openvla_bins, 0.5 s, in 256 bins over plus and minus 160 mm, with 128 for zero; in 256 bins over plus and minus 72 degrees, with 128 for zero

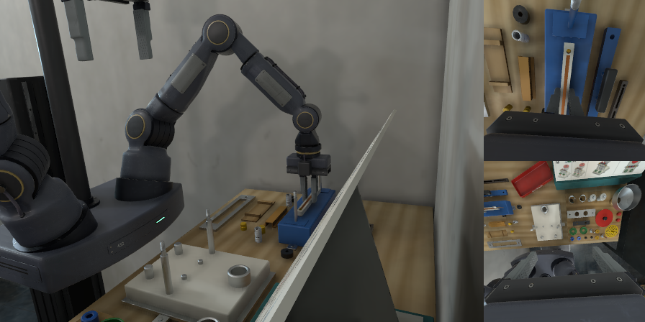R -183 -161 525, 7 96 26, -44 26 -86, 110. L 188 101 991, 8 96 26, 89 5 -46, 15. Base. Camera 445, -7 -96 -26

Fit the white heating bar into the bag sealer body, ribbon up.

128 128 128 128 128 128 255 128 133 129 128 128 128 74 128 128 128
